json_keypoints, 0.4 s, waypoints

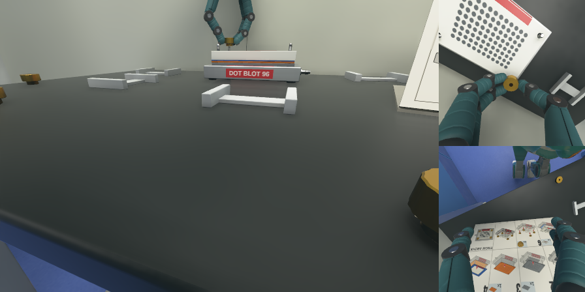R 330 -171 257, 0 0 -100, 0 100 0, 126, tips 0 -75 146, 12 74 147, -12 74 147. L 576 383 84, 0 1 -100, -78 62 0, 17, tips 0 18 145, 12 -17 146, -12 -16 146. Base. Head 40 25. Camera 156 59 50, 69 58 -42, 64 -77 0
{"right": {"points": [329.7, -171.5, 376.6, 329.7, -244.5, 256.6, 329.7, -98.4, 256.7], "thumb": [0.0, -74.9, 145.6], "index": [11.5, 73.6, 146.7], "middle": [-11.5, 73.6, 146.7]}, "left": {"points": [576.0, 382.3, 203.6, 562.0, 394.6, 83.6, 590.8, 371.7, 83.6], "thumb": [0.0, 17.9, 145.1], "index": [11.5, -16.6, 146.2], "middle": [-11.5, -15.5, 146.0]}, "base": [0.0, 0.0, 0.000], "head": [0.698, 0.437]}

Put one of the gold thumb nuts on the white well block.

{"left": {"points": [575.3, 382.6, 196.3, 567.3, 390.0, 76.3, 584.0, 376.8, 76.3], "thumb": [0.0, 11.3, 142.2], "index": [11.5, -9.7, 143.7], "middle": [-11.5, -12.3, 144.7]}, "base": [0.2, 0.1, 0.000]}
